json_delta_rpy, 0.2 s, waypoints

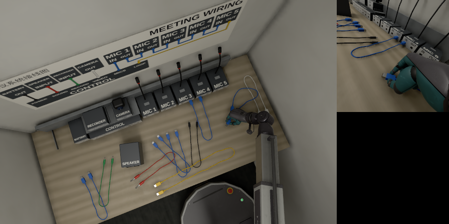R 656 -256 16, -15 30 -94, 92 40 -2, 0, tips 14 37 121, 17 63 122, 7 32 72, -8 28 68, -17 29 61. Base. Camera 626 146 1404, 17 -7 -98, -42 -91 0

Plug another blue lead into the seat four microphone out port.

{"arm": {"thumb": {"thumb_x": 5.0, "thumb_y": 26.0, "thumb_z": -13.0}, "index": {"index_x": 3.3, "index_y": -28.6, "index_z": -11.1}, "middle": {"middle_x": 0.0, "middle_y": -0.1, "middle_z": -0.2}, "ring": {"ring_x": -0.5, "ring_y": 0.2, "ring_z": -2.9}, "little": {"little_x": 1.3, "little_y": 0.5, "little_z": 2.8}}, "base": {"forward": -0.1, "left": 0.0, "turn_left": 0.0}}
